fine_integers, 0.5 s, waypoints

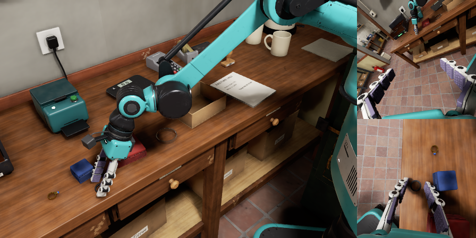R 769 100 23, 38 26 -89, 57 -82 0, 45. L 237 432 242, 81 -36 -47, -56 -72 -40, 116. Camera 476 630 674, 11 -78 -62, -99 -12 -2
76899,10030,2298,-27910,-8685,-6785,4511,23671,43196,24246,-24044,11575,-16043,11600

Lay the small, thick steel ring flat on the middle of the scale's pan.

76911,10034,2294,-27929,-8696,-6758,0,23675,43209,24239,-24026,11580,-16045,11600
